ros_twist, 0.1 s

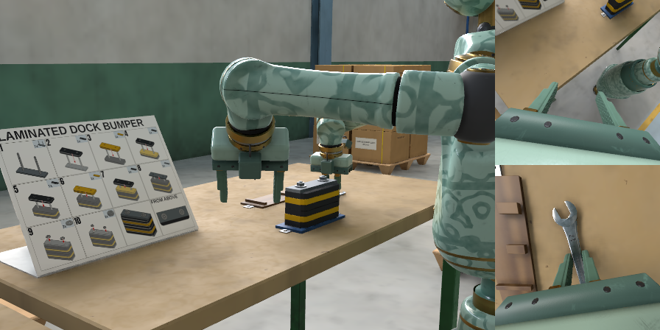R 479 -306 15, 0 -14 -99, -100 3 0, 20. L 374 495 193, 23 -52 -82, -91 -41 -1, 72. Base. Camera -14 1343 403, 41 -89 -17, -91 -42 0

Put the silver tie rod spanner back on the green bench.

right_twist: {linear: {x: 0.000, y: 0.000, z: 0.000}, angular: {x: 0.00, y: 0.00, z: 0.00}}
right_gripper: {position: 0.036}
left_twist: {linear: {x: 0.000, y: 0.000, z: 0.000}, angular: {x: 0.00, y: 0.00, z: 0.00}}
left_gripper: {position: 0.072}
cmd_vel: {linear: {x: 0.000, y: 0.000}, angular: {z: 0.00}}
